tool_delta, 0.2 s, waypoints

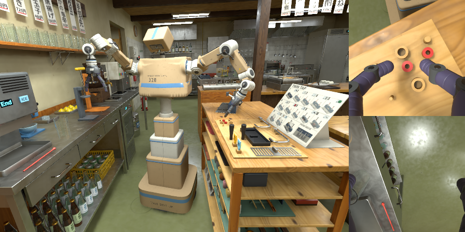R -500 156 1114, 0 100 0, 96 0 -28, 126, tips 0 -74 146, 0 74 147. L 347 370 1170, -45 86 24, 47 -1 88, 33, tips 0 25 146, 0 -25 146. Base. Camera 1296, -1 30 95, 100 4 0

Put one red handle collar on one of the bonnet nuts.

R500500501500500500500 L490501517500499500499t500501500i500500500 B500500499
